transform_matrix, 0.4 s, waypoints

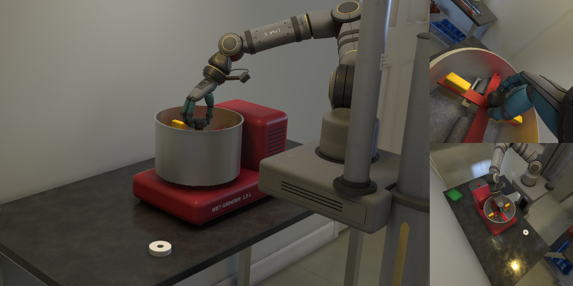R 455 98 232, 0 0 -100, 20 98 0, 38, tips 13 13 105, 20 64 105, 5 63 105. Base. Camera -670 1234 731, 65 -69 -33, -72 -69 4
matrix: -0.980 0.199 -0.001 0.455 0.199 0.980 0.001 0.098 0.001 0.001 -1.000 0.232; gripper: 0.038; thumb: 0.013 0.013 0.105; index: 0.020 0.064 0.105; middle: 0.005 0.063 0.105
base: 0.000 0.000 0.000

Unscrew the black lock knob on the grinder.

matrix: -0.915 -0.403 0.001 0.455 -0.403 0.915 -0.001 0.098 0.000 -0.001 -1.000 0.232; gripper: 0.021; thumb: 0.013 0.019 0.104; index: 0.020 0.060 0.105; middle: 0.005 0.060 0.105
